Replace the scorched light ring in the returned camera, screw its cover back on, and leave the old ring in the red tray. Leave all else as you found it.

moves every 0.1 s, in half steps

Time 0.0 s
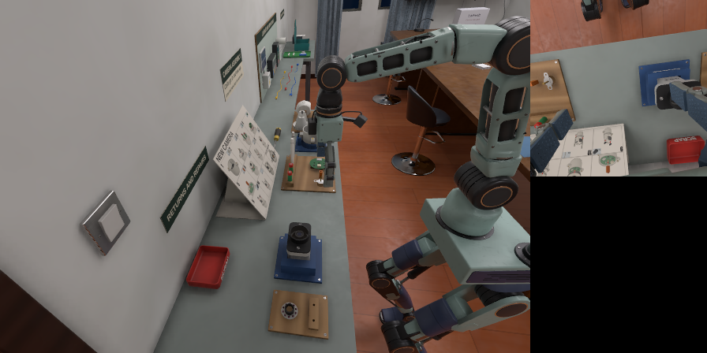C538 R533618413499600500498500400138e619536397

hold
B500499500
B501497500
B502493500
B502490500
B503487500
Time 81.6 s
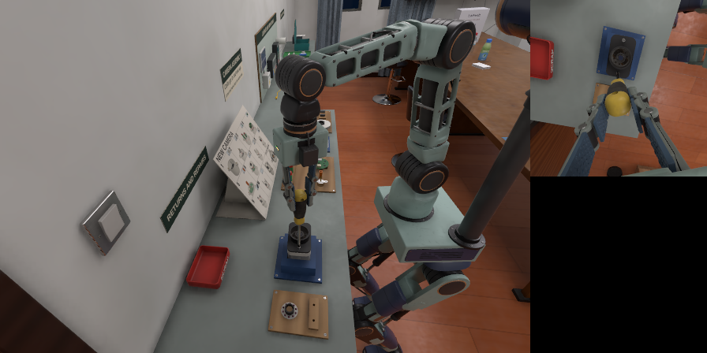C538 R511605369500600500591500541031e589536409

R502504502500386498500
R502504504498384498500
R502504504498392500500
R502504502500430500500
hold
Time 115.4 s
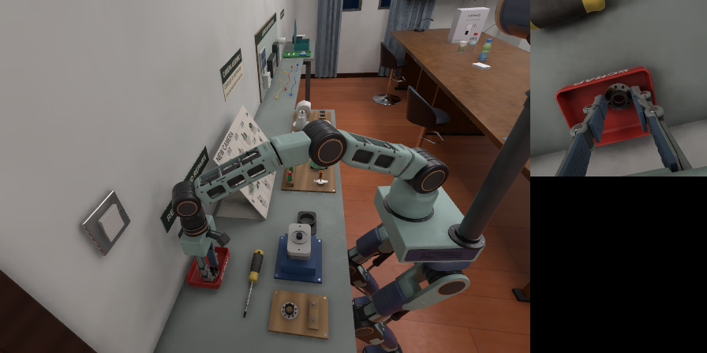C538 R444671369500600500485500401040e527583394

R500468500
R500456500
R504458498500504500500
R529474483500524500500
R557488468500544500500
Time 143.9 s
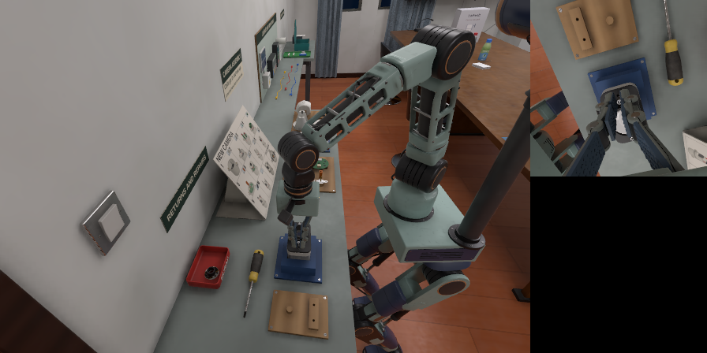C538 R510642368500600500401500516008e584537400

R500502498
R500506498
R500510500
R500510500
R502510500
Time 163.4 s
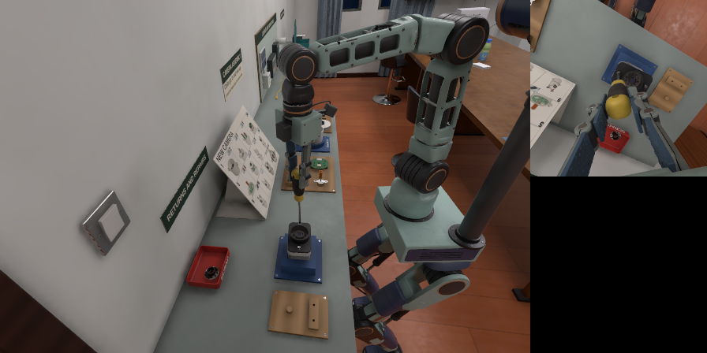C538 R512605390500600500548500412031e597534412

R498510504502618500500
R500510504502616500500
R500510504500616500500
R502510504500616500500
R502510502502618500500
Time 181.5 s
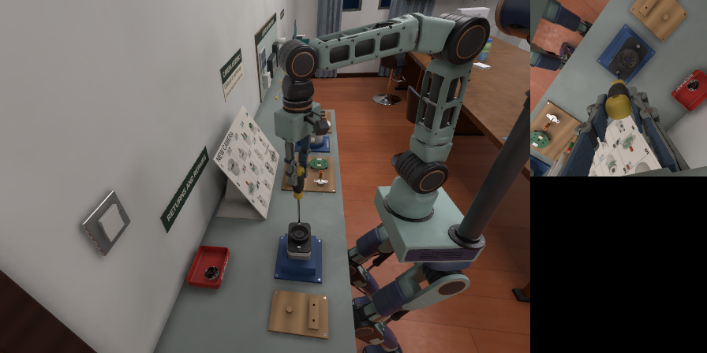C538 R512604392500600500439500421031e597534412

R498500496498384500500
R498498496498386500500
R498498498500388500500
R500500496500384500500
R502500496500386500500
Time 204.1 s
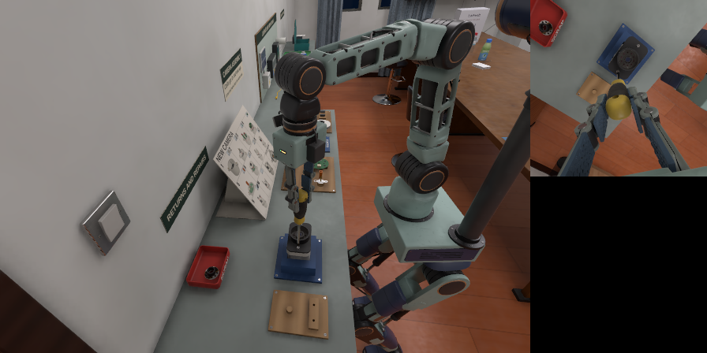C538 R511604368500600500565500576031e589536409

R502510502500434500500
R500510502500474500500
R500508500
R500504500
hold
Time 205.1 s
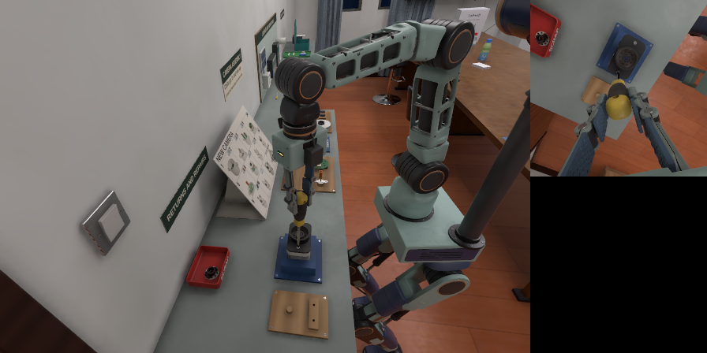C538 R511605367500600500588500548031e588536409

R492504498502618500500
R492504500502616500500
R492504502502618500500
R492504504502616500500
R494504506502618500500
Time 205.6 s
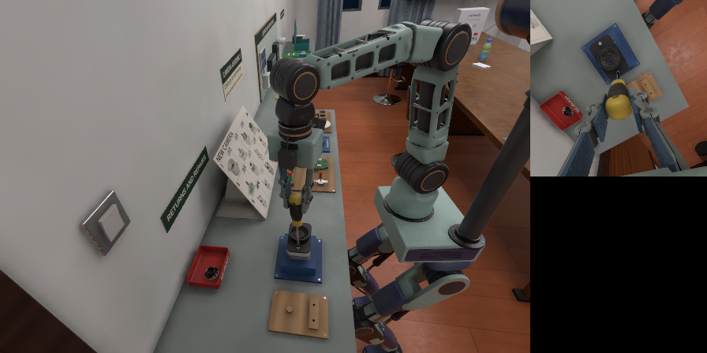C538 R509605368500600500584500446031e587536408

R494504508502616500500
R496504508502618500500
R498504508502616500500
R500504508502614500500
R500504508502618500500
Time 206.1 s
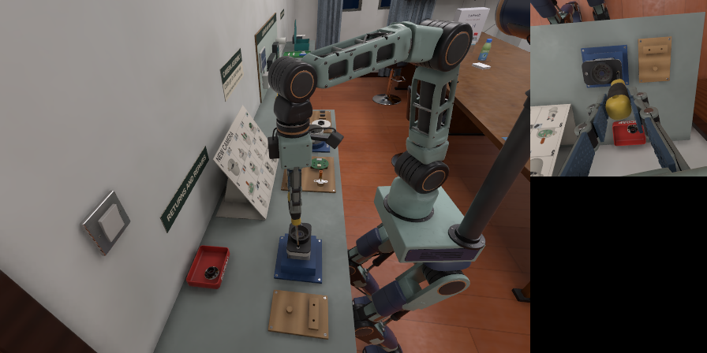C538 R508605370500600500493500400031e587536408

R502504508502616500500
R504504508502616500500
R506504506502618500500
R506504506500618498500
R506504504500618498500
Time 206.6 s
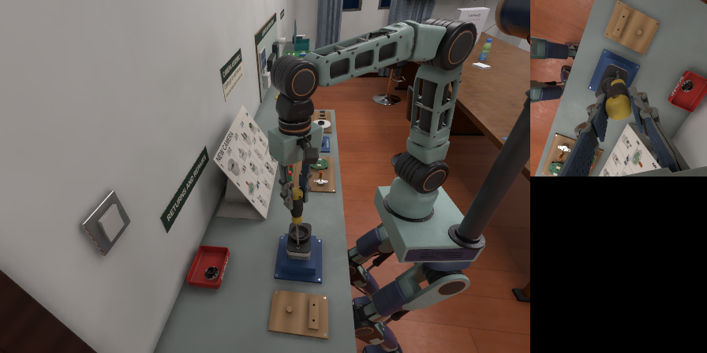C538 R509605372500600499409500459031e589536408

R508504500502616500500
R508504498502616500500
R508502498500608500500
R504494498500568500500
R500486498500520500500
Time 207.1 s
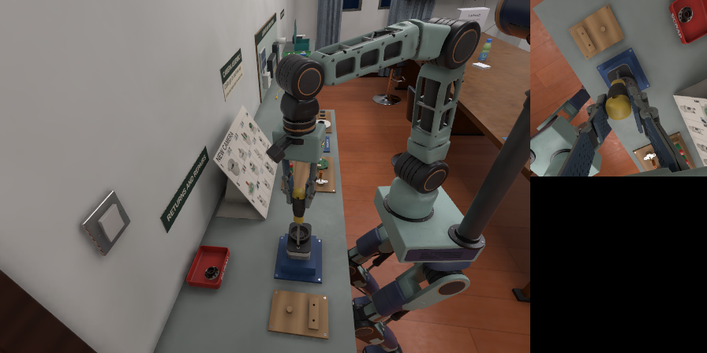C538 R511605371499600500408500539031e591535408

R496486502500458500500
R494494504500410500500
R492500500500390498500
R492500498500388500500
R492500498498386500500
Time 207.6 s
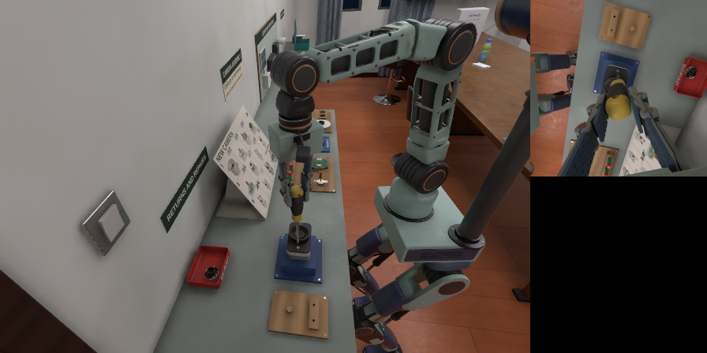C538 R509604371500600500411500455031e589536408

R494498498498384500500
R494500494498386500500
R496500494500388500500
R498500494500386500500
R498500492500386500500
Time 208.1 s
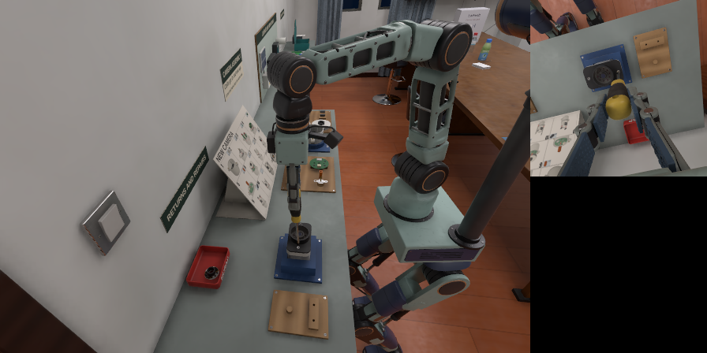C538 R508604370500600500497500400031e587536408

R498500492498386500500
R502500494498386500500
R504500494498384500500
R506498492500384500500
R506498494500388500500
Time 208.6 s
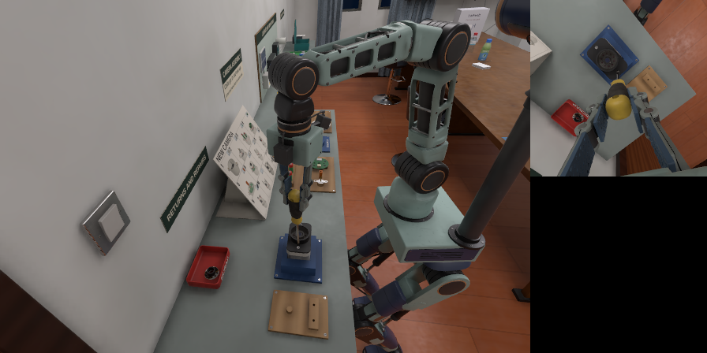C538 R509603368500600501586500449031e586536408

R506500496498386500500
R508500498498384500500
R508500500498386500500
R508500502500386500500
R508500502500386500500
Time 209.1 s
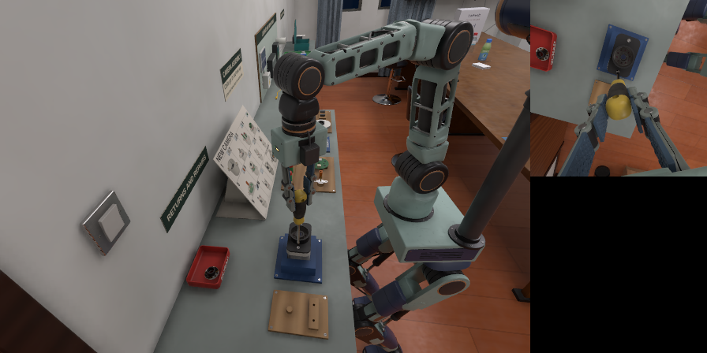C538 R511604368500600501586500551031e588536408

R506504504498386500500
R506508506498396500500
R504510504500432500500
R500510500
R500508500500496500500
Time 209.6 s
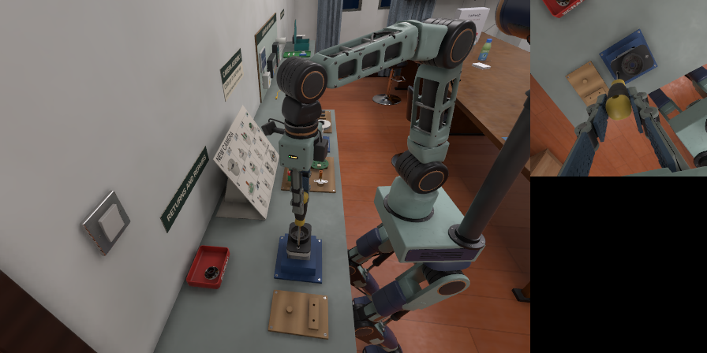C538 R511605368500600500540500592031e589535409

R500504500
hold
hold
R496504498500548500500
R494504496500596500500
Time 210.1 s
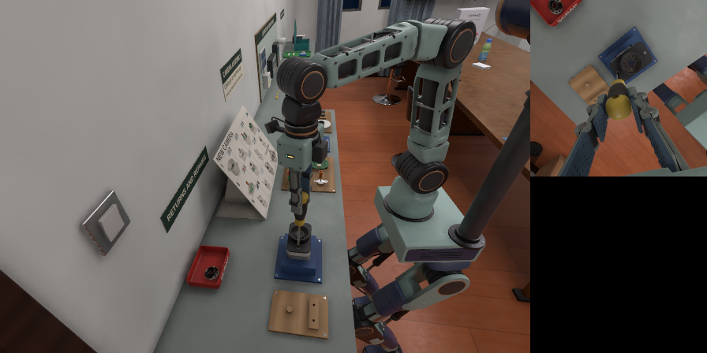C538 R511606368500600500560500580031e589535409

R492504496502616500500
R492504496502616500500
R492504498502618500500
R492504500502618500500
R492504502502616500500
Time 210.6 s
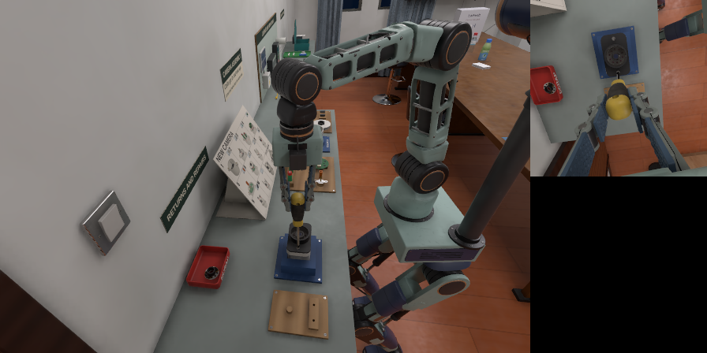C538 R509606367500600500599500485031e587536408

R492504504502616500500
R494504506502616500500
R494504506502616500500
R496504508502616500500
R498504508502614500500
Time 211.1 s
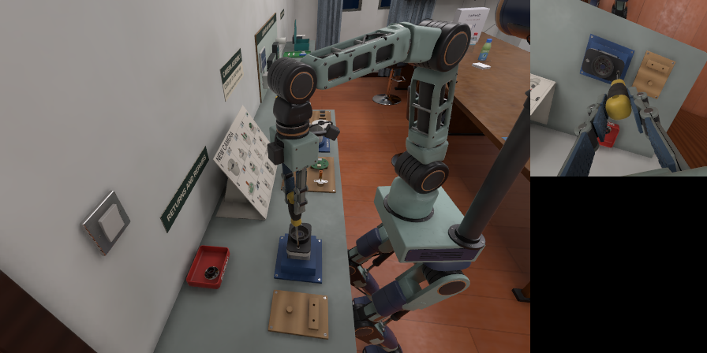C538 R508606369500600500535500406031e586536408

R500504508502616500500
R502504508502616500500
R502504508502618500500
R504504508502618500500
R504504506502614498500
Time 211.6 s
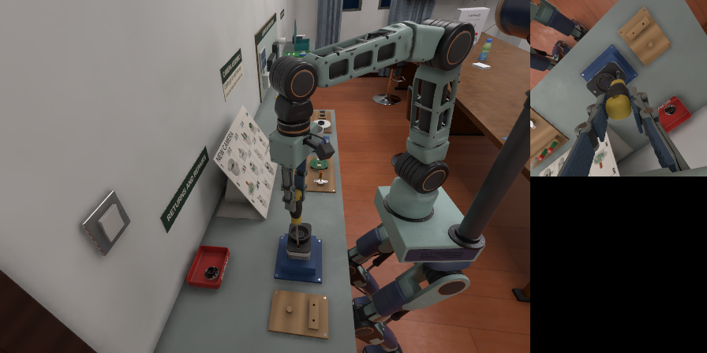C538 R508606371500600500434500425031e588536408

R506504504502614500500
R508504502502616500500
R508504502502618500500
R508504500500616498500
R506502498500608498500
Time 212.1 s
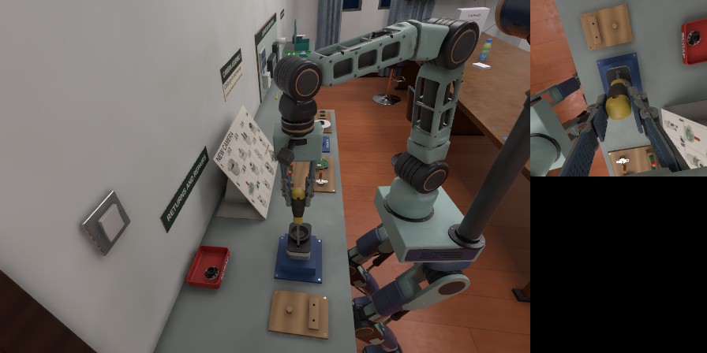C538 R510606371500600499402500520031e590535408

R504494498500572500500
R502486498500518500500
R498486500500456500500
R494494502500410500500
R492500502500390500500
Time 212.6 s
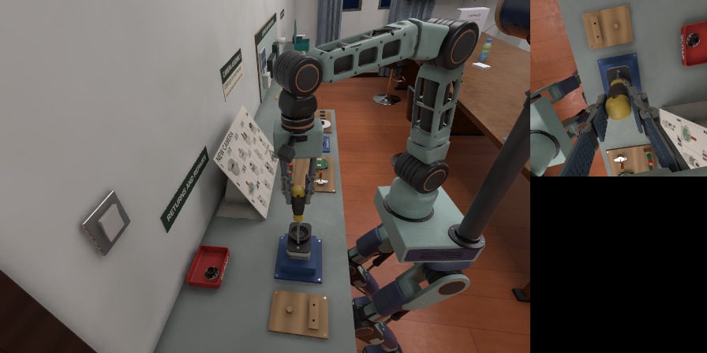C538 R510604371500600500400500497031e590535408

R492500500498386500500
R492500498498384500500
R492500496500386500500
R494500494500386500500
R496500494500388500500
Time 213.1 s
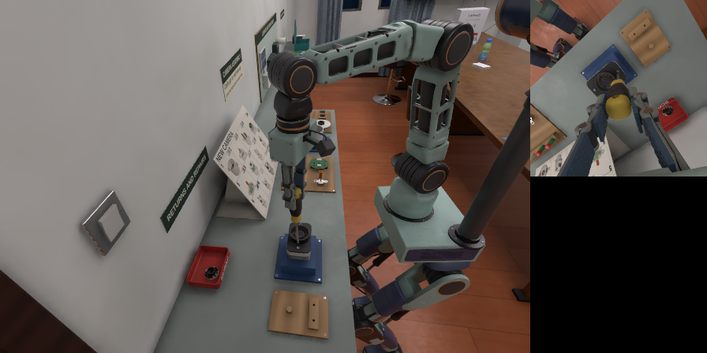C538 R508604370500600500456500410031e587536408

R498500494498384500500
R498500494498388500500
R500498494500388500500
R500498492500384500500
R504500492498388500500
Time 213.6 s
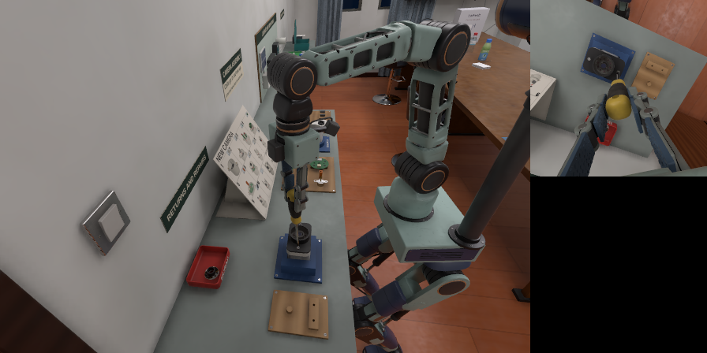C538 R508604368500600500557500418031e586536408

R504500494498386500500
R506500496498386500500
R506500496500386500500
R508500498500386500500
R508498500498386500500
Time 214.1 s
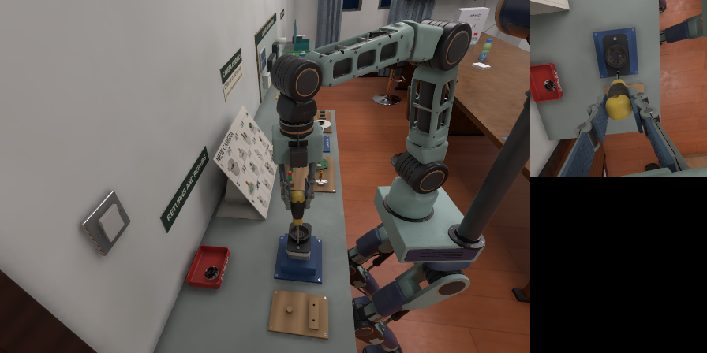C538 R510604367500600501599500510031e587536408

R508498502498384500500
R508500502500384500500
R508506504500384500500
R506510504498394500500
R502510504498434500500
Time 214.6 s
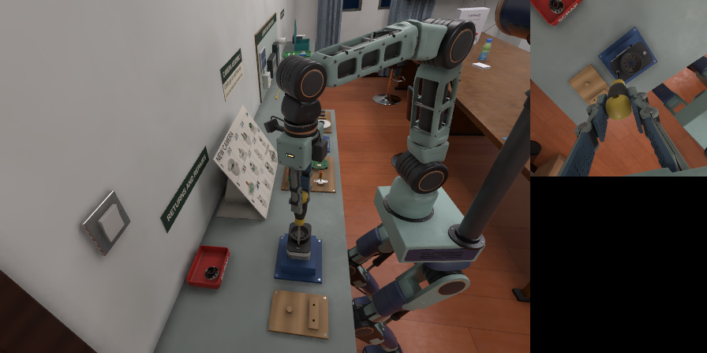C538 R511605368500600500544500590031e589536409

R500510502500474500500
hold
hold
R498504498500548500500
R494504496500596500500
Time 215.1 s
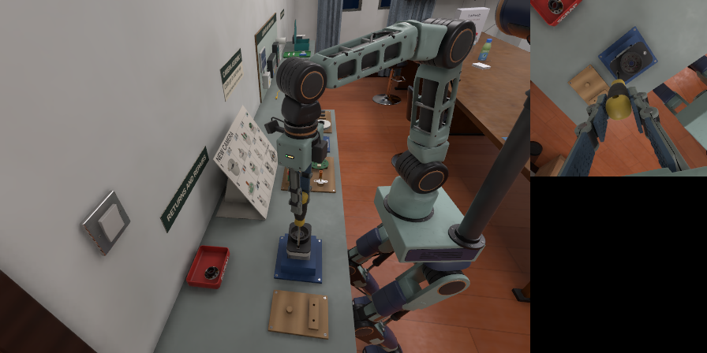C538 R511606368500600500560500580031e589535409

R492504494502616500500
R492504496502616500500
R492504498502618500500
R492504500500618500500
R492504502500616500500
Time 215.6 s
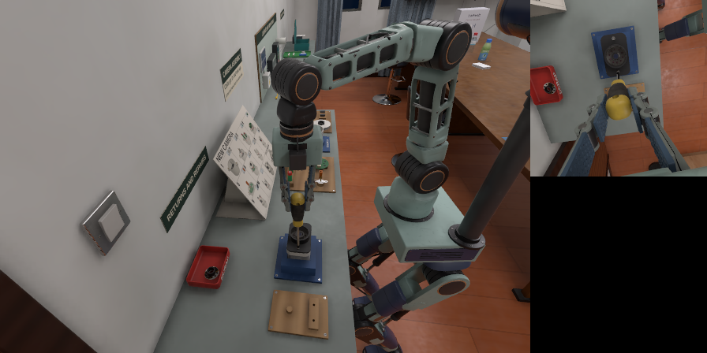C538 R509606368500600500599500486031e587536408

R492504504502614500500
R492504504502618500500
R494504506502618500500
R496504508502618500500
R498504508502616500500
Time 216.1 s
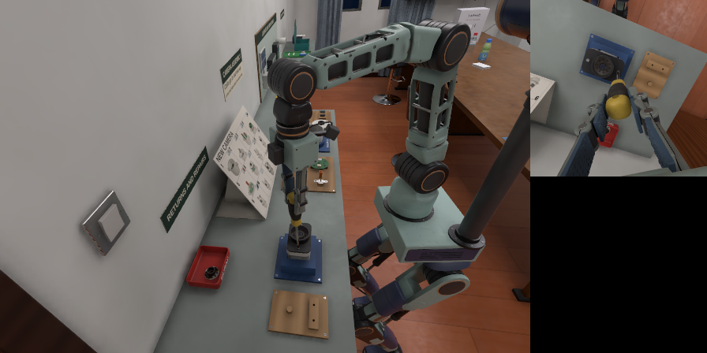C538 R508606369500600500536500407031e586536408

R500504508502618500500
R500504508502618500500
R502504508502616500500
R504504508502618500500
R506504506502618500500
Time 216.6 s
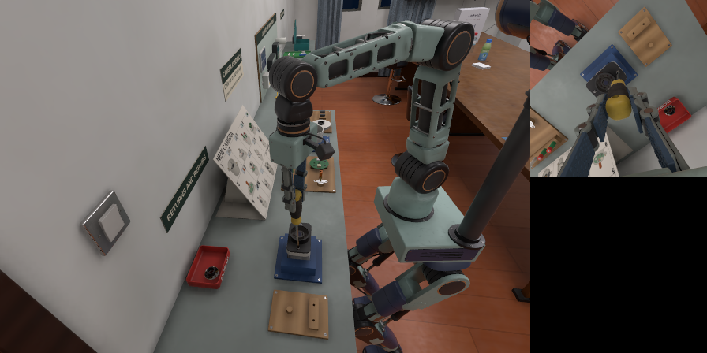C538 R508606371500600500435500424031e588536408

R506504504502616500500
R506504502502616500500
R506504502500618500500
R508504500500618500500
R506502498500610500500
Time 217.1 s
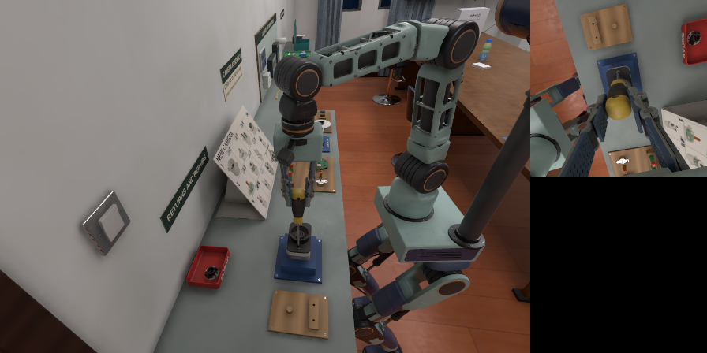C538 R510606371500600500402500520031e590535408

R504494498500572500500
R500486500500518500500
R498486500500458500500
R494494500500410500500
R492500500500390500500
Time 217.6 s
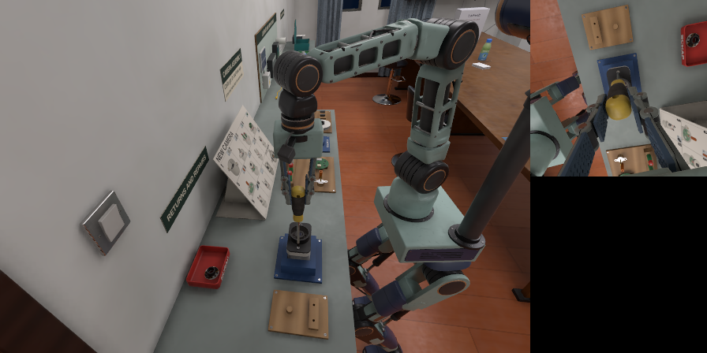C538 R510604371500600500400500496031e590535408

R492500500498384500500
R492498500498386500500
R494500498500388500500
R494500496500388500500
R496500494500386500500
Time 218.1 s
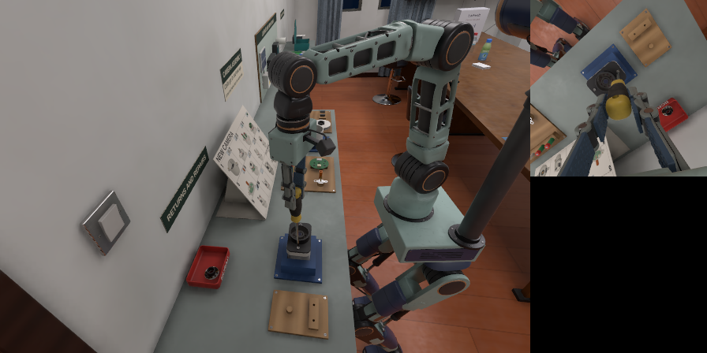C538 R508604370500600500455500411031e588536408

R496500492500386500500
R498500492498386500500
R500500494498386500500
R502498494500386500500
R504498492500386500500
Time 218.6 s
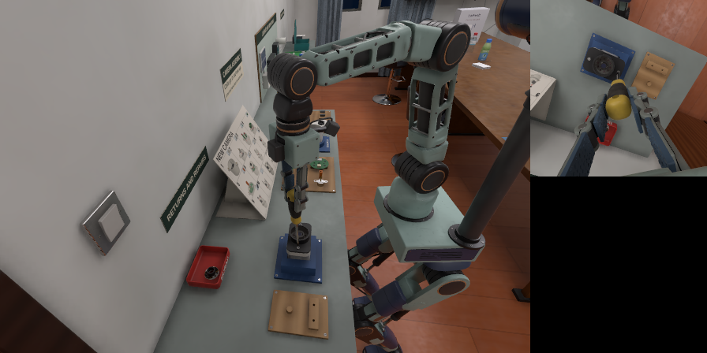C538 R508604368500600501557500418031e586536408

R504500494498386500500
R506500496498386500500
R508500496500388500500
R508500498500386500500
R506500500498388500500
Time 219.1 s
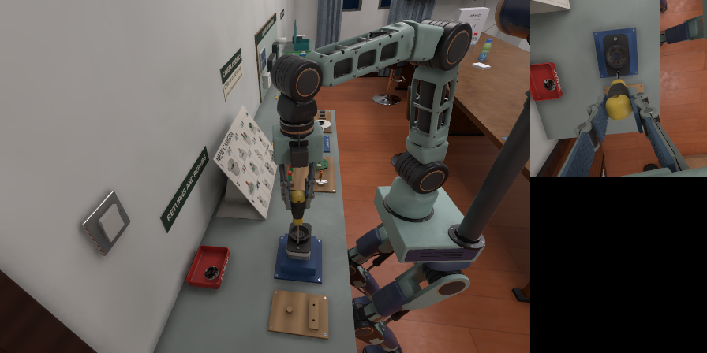C538 R510604368500600501599500511031e587536408

R508498500498388500500
R508500502500386500500
R506504504500384500500
R504510504498394500500
R504512504498432500500
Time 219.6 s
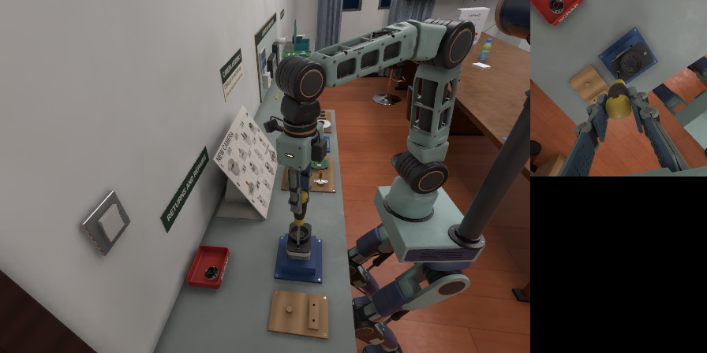C538 R511605368500600500544500590031e589536409

R502510502500474500500
hold
hold
R498504498500548500500
R496504496500596500500
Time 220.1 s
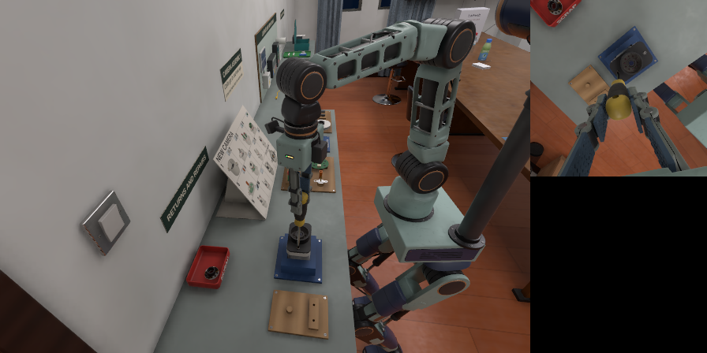C538 R511606368500600500560500580031e589535409

R492504494502614500500
R492504496502616500500
R492504500500618500500
R492504502500616500500
R490504502502618500500
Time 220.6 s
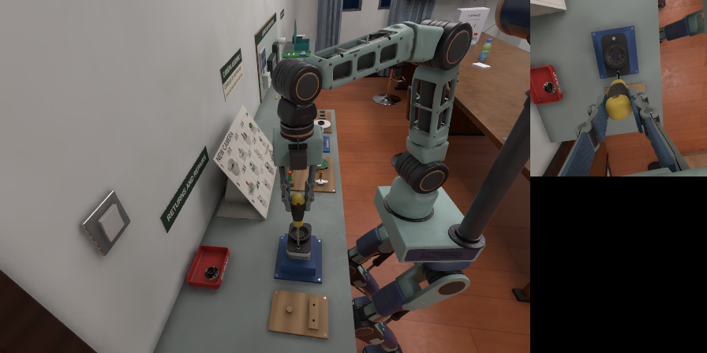C538 R509606368500600500599500486031e587536408

R492504502502616500500
R494504504502618500500
R494504506502616500500
R496504508502616500500
R498504508500612500500
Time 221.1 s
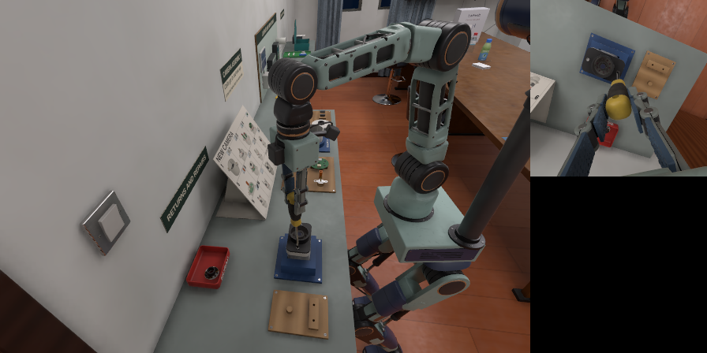C538 R508606369500600500537500407031e586536408

R500504506500588500500
R500504504500560498500
R500500498500492500500
R500500498
hold
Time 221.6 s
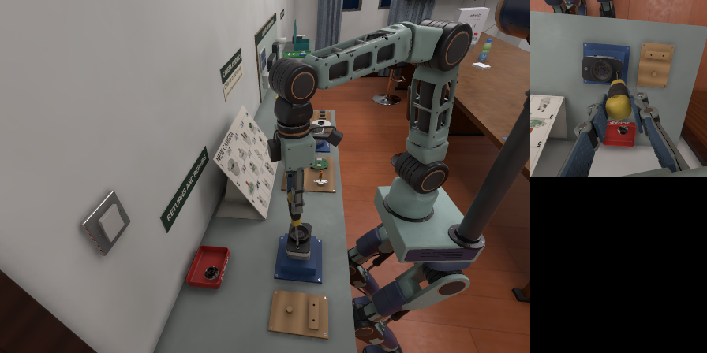C538 R508606369500600500519500402031e587536408

hold
hold
R498498500500498500500
R500496500500496500500
R500492500
R500488500
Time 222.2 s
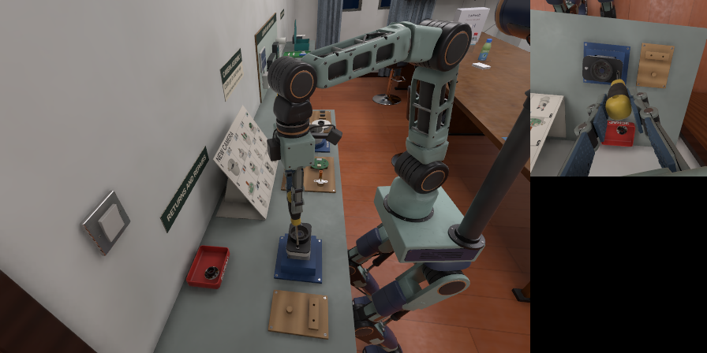C538 R508605369500600500520500402031e587536408

R500490500
hold
hold
hold
R500486500
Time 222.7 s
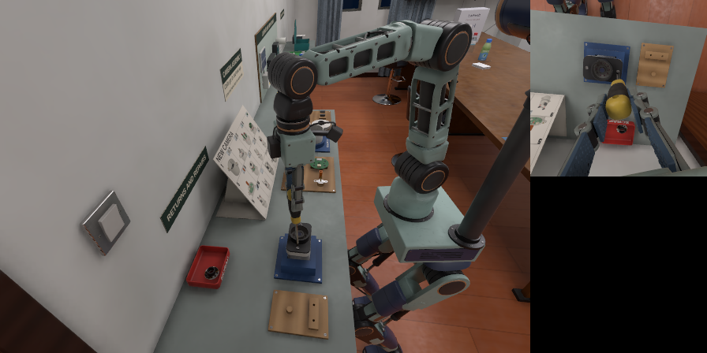C538 R508604369500600500520500402031e587536408

R500472504
R505462532
R510458564
R513460586
R513464596
